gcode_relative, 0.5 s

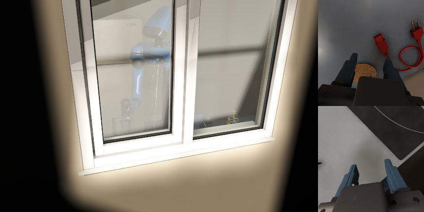R 449 56 79, 14 10 -99, 48 -87 -2, 56. L 198 693 88, 3 9 -100, -22 97 8, 56. Base. Camera 1560 1650 1094, -63 -67 -39, -73 68 0

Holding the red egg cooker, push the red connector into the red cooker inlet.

T1 G91 G1 X0.0 Y0.0 Z-0.3
T2 G91 G1 X-10.5 Y33.7 Z-13.5 A-5.7 B4.7 C32.9 S56.0
